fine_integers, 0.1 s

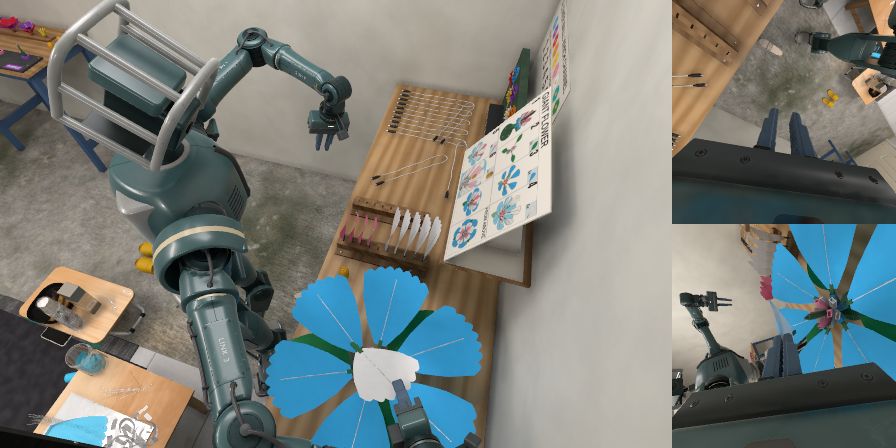R 330 -529 1097, 14 86 -49, 8 -51 -86, 2. L 412 182 1098, -20 16 -97, -96 15 22, 17. Base. Camera 179 -656 1877, 18 56 -81, 94 -34 -3
33028,-52879,109667,-20919,45,-1936,170,41233,18189,109770,19765,-23423,-3874,1744,0,0,0

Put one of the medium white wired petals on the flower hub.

31341,-58577,107765,-20933,1573,-3088,4,41242,18189,109768,19765,-23425,-3884,1744,6,-3,-2
